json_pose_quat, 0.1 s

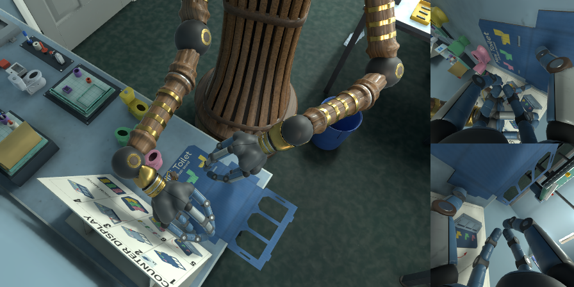R 926 55 105, 23 78 -58, 14 56 82, 104, tips 0 -109 179, 15 0 179, 0 15 179, -15 0 179. L 744 14 101, 36 -72 -60, -28 53 -80, 97, tips 0 102 181, 15 0 179, 0 -15 179, -15 0 179. Camera 1127 121 1007, -46 -12 -88, -29 96 2
{"right": {"position": [0.926, 0.055, 0.105], "rotation": [0.072, 0.114, 0.880, 0.455], "gripper": 0.104, "thumb": [0.000, -0.109, 0.179], "index": [0.015, 0.000, 0.179], "middle": [0.000, 0.015, 0.179], "ring": [-0.015, 0.000, 0.179]}, "left": {"position": [0.744, 0.014, 0.101], "rotation": [0.101, -0.210, 0.869, -0.436], "gripper": 0.097, "thumb": [0.000, 0.102, 0.181], "index": [0.015, 0.000, 0.179], "middle": [0.000, -0.015, 0.179], "ring": [-0.015, 0.000, 0.179]}}

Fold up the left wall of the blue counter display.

{"right": {"position": [0.923, 0.056, 0.106], "rotation": [0.062, 0.123, 0.879, 0.457], "gripper": 0.105, "thumb": [0.000, -0.110, 0.179]}, "left": {"position": [0.744, 0.011, 0.096], "rotation": [0.105, -0.205, 0.863, -0.450], "gripper": 0.105, "thumb": [0.000, 0.110, 0.179]}}
